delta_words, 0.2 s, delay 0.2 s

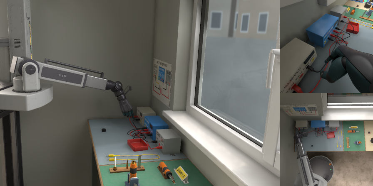R -34 602 1983, 31 84 45, 35 34 -87, 11, tips 15 26 122, 15 69 123, 6 36 87, -9 31 78, -18 32 70. Base. Camera 678, 1 22 98, 100 -4 0

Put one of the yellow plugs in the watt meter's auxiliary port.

R left 12 up 17 near 78 tipnear 6 ccw 28 tipleft 4 open 1t500499500i500500500m500500500r500500499l500500501 B500500500
